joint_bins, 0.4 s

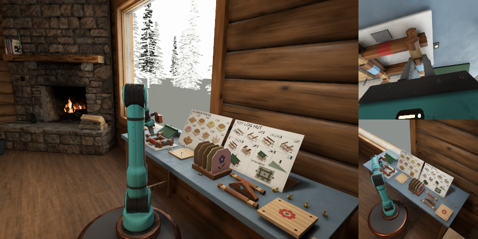R joints -56 -8 118 -19 60 68, 416 404 71, 33 -2 -94, 7 100 0, 23. Base. Camera -448 -938 540, 63 74 -21, 76 -64 3

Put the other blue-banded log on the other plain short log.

128 129 130 127 125 129 0 128 128 128
